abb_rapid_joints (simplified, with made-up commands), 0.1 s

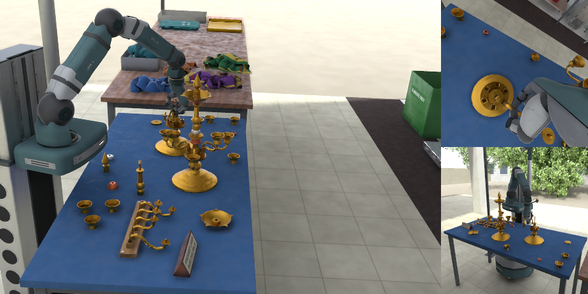R joints -65 36 90 53 68, 253 513 189, -59 5 -81, 81 -2 -59, 0, tips 17 37 105, 19 54 108, 7 45 63. Torso joints 582. Base. Camera 986 -1277 931, -25 87 -42, 96 29 4
MoveAbsJ [-65.5,35.6,90.0,52.6,67.8], v10, fine, tool0;
g_MoveTo 0.0;
Set_thumb [17.0,37.3,105.2];
Set_index [18.7,54.4,108.1];
Set_middle [6.6,44.8,62.6];
Set_torso [581.7];
Set_base [0.0,0.0,0.0];

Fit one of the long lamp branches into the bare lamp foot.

MoveAbsJ [-65.6,35.8,90.5,51.7,67.9], v60, fine, tool0;
Set_thumb [19.6,49.7,99.2];
Set_index [21.7,39.7,97.9];
